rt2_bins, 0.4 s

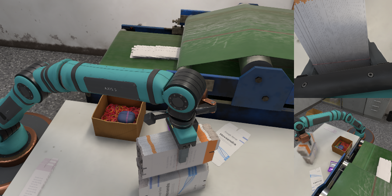R 999 -168 136, 0 1 -100, -53 85 1, 65. Camera 1045 -628 732, -22 72 -66, 96 28 -1

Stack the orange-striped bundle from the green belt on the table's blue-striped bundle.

0 128 128 128 128 128 128 122
